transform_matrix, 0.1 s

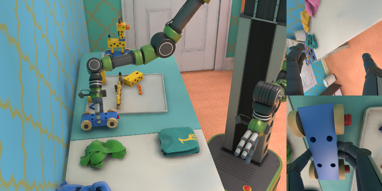R 611 -496 54, 7 7 -100, -74 -67 -10, 50, tips 0 -54 145, 12 13 147, -12 13 146. L 600 221 178, 75 0 -66, -66 0 -75, 126, tips 0 75 145, 12 -74 147, -12 -74 147. Base. Camera 1478 479 1029, -65 -52 -56, -61 79 -4
right matrix: 0.672 -0.737 0.069 0.611 -0.741 -0.668 0.071 -0.496 -0.006 -0.099 -0.995 0.054; gripper: 0.050; thumb: 0.000 -0.054 0.145; index: 0.012 0.013 0.147; middle: -0.012 0.013 0.146
left matrix: -0.001 -0.664 0.748 0.600 -1.000 0.002 0.000 0.221 -0.001 -0.748 -0.664 0.178; gripper: 0.126; thumb: 0.000 0.075 0.145; index: 0.012 -0.074 0.147; middle: -0.012 -0.074 0.147
base: 0.000 0.000 0.000

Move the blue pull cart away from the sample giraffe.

right matrix: 0.670 -0.738 0.081 0.613 -0.742 -0.666 0.073 -0.497 0.000 -0.109 -0.994 0.043; gripper: 0.036; thumb: 0.000 -0.027 0.144; index: 0.012 -0.008 0.137; middle: -0.012 -0.007 0.137
left matrix: -0.001 -0.664 0.748 0.600 -1.000 0.001 0.000 0.221 -0.001 -0.748 -0.664 0.178
